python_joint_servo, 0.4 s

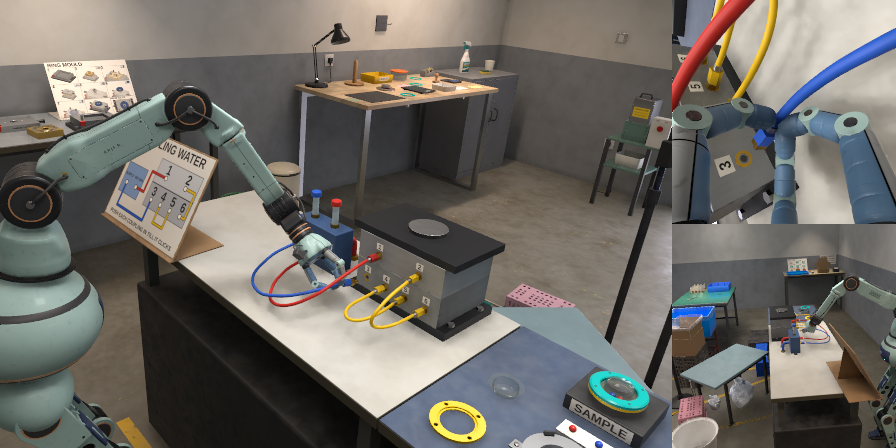R joints 19 49 90 -87 39 -39, 548 -376 905, 17 -75 -63, 1 64 -76, 3, tips 0 -16 134, 1 3 133, -8 6 132. Torso joints 298. Base. Camera -312 -1240 1612, 64 66 -40, 74 -67 7
arm.servo_j([0.338, 0.859, 1.578, -1.513, 0.688, -0.676])
arm.gripper.move(0.003)
arm.move_thumb(0.000, -0.016, 0.134)
arm.move_index(0.001, 0.003, 0.133)
arm.move_middle(-0.008, 0.006, 0.132)
torso.move(0.298)
base.move(0.000, 0.000, 0.000)

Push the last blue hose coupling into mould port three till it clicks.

arm.servo_j([0.366, 0.883, 1.604, -1.811, 0.618, -0.457])
arm.gripper.move(0.004)
arm.move_thumb(0.000, 0.000, 0.123)
arm.move_index(-0.017, -0.009, 0.115)
arm.move_middle(0.007, -0.004, 0.117)
